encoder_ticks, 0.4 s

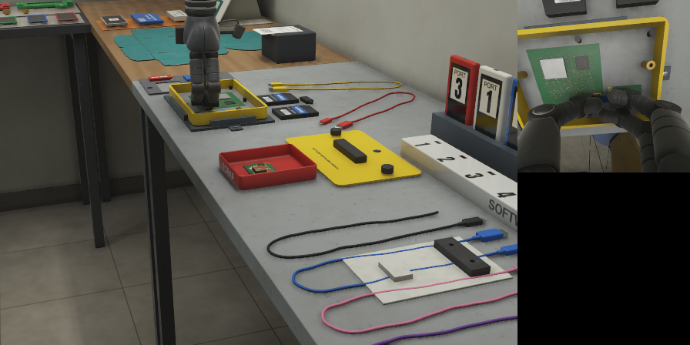R joints -15 131 3 127 -53 22 -75, 543 -495 875, -1 1 -100, -81 -59 0, 0, tips 0 -13 159, 15 15 162, -15 3 156. Torso joints 499. Base. Camera -637 -1195 1278, 83 41 -37, 44 -90 -1
1877,3543,2084,3498,1447,2302,1200,0,0,-13,159,15,15,162,-15,3,156,499,0,0,2048

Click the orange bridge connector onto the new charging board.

1878,3542,2082,3499,1446,2301,1200,0,0,-5,154,15,2,155,-15,3,156,499,0,0,2048
